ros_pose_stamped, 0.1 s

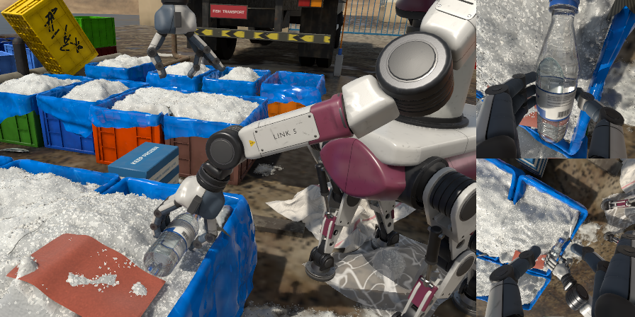R 588 -276 656, 0 2 -100, -97 25 1, 48, tips 0 -34 145, 23 101 131, 0 32 146, -23 102 129. L 676 -50 360, 33 -30 -89, -65 62 -45, 56, tips 0 37 144, 23 -37 147, 0 -37 147, -23 -37 147. Camera 906 589 809, -46 -80 -38, -88 48 4
right_pose: {position: {x: 0.5885, y: -0.2762, z: 0.6561}, orientation: {x: -0.611, y: 0.791, z: 0.008, w: 0.005}}
right_gripper: {position: 0.0482}
right_thumb: {thumb_x: 0.0000, thumb_y: -0.0337, thumb_z: 0.1447}
right_index: {index_x: 0.0230, index_y: 0.1009, index_z: 0.1307}
right_middle: {middle_x: 0.0000, middle_y: 0.0323, middle_z: 0.1465}
right_ring: {ring_x: -0.0230, ring_y: 0.1024, ring_z: 0.1291}
left_pose: {position: {x: 0.6756, y: -0.0498, z: 0.3603}, orientation: {x: -0.384, y: 0.894, z: -0.210, w: 0.094}}
left_gripper: {position: 0.0561}
left_thumb: {thumb_x: 0.0000, thumb_y: 0.0371, thumb_z: 0.1445}
left_index: {index_x: 0.0230, index_y: -0.0366, index_z: 0.1470}
left_middle: {middle_x: 0.0000, middle_y: -0.0366, middle_z: 0.1468}
left_ring: {ring_x: -0.0230, ring_y: -0.0367, ring_z: 0.1466}

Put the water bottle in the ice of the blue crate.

right_pose: {position: {x: 0.5882, y: -0.2760, z: 0.6562}, orientation: {x: -0.611, y: 0.791, z: 0.008, w: 0.005}}
right_gripper: {position: 0.0486}
right_thumb: {thumb_x: 0.0000, thumb_y: -0.0341, thumb_z: 0.1448}
right_index: {index_x: 0.0230, index_y: 0.1037, index_z: 0.1279}
right_middle: {middle_x: 0.0000, middle_y: 0.0325, middle_z: 0.1467}
right_ring: {ring_x: -0.0230, ring_y: 0.1021, ring_z: 0.1292}
left_pose: {position: {x: 0.6778, y: -0.0468, z: 0.3342}, orientation: {x: -0.363, y: 0.907, z: -0.190, w: 0.092}}
left_gripper: {position: 0.0413}
left_thumb: {thumb_x: 0.0000, thumb_y: 0.0147, thumb_z: 0.1391}
left_index: {index_x: 0.0230, index_y: -0.0232, index_z: 0.1449}
left_middle: {middle_x: 0.0000, middle_y: -0.0234, middle_z: 0.1447}
left_ring: {ring_x: -0.0230, ring_y: -0.0235, ring_z: 0.1445}
